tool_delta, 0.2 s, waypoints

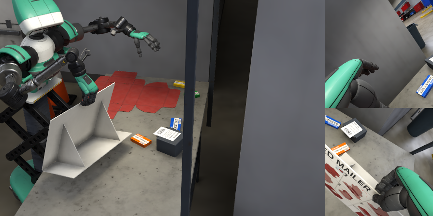R -331 962 1642, -30 94 13, 87 33 -37, 0, tips 16 41 124, 20 53 125, 3 51 125, -12 50 121, -27 48 109. L -76 953 2142, 42 86 -28, -73 50 47, 96, tips 15 12 123, 21 -106 124, 4 -106 125, -13 -107 122, -28 -104 102. Base. Camera 2071, 0 52 85, 100 0 0

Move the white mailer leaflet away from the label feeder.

R500499499500500500500t502535480i499478489m501490494r500499500l500500500 L500500499500500500500 B512447498
